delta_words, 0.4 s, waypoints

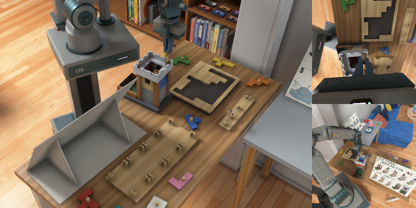R 54 822 1117, -1 100 -2, 84 -1 -54, 7. Base. Camera 1079, 1 71 71, 100 -1 0

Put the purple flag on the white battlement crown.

R right 0 tipaway 0 open 17 B500500500
